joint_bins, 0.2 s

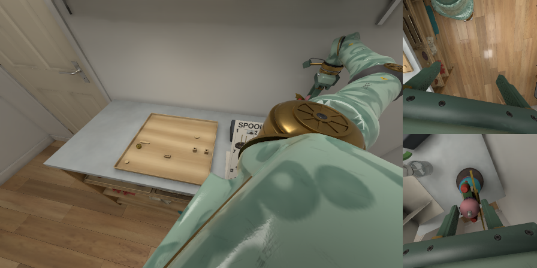R joints 96 117 -88 45 -130 112 -117, -11 -815 243, -1 0 -100, 14 -99 0, 44. L joints 136 61 -109 125 153 -115 99, 349 264 376, 0 0 -100, 0 100 0, 110. Torso joints 387. Base. Head -55 48. Camera 95 -65 602, 38 -55 -74, -82 -57 0

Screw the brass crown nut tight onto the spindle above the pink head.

120 128 144 129 118 141 123 103 129 128 128 128 130 127 128 255 126 128 128 128 128 128
